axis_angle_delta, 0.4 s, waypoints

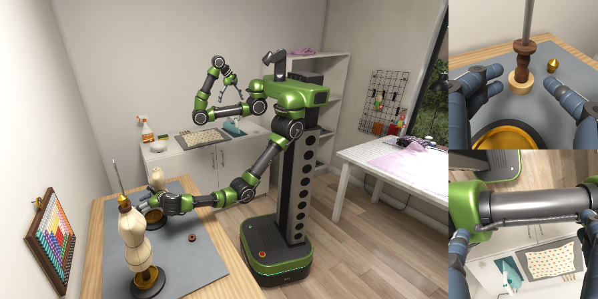R 252 -229 1283, 0 0 -100, 100 0 0, 126, tips 0 -75 146, 12 74 147, -12 74 147. L 828 244 942, 87 -36 -34, -38 -92 0, 48, tips 0 33 146, 12 -31 146, -12 -31 146. Base. Camera 575 1137 1599, -17 -89 -43, -98 21 -5

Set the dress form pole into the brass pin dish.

right position: 0.0 0.0 0.0; rotation: 0.27 -0.96 0.04 0.1
left position: 1.7 -0.7 -0.7; rotation: 0.48 0.65 -0.59 0.2; gripper: 3.8; thumb: 0.0 -0.5 0.0; index: 0.0 0.5 0.0; middle: 0.0 0.5 0.0
base: 0.0 -0.1 0.0
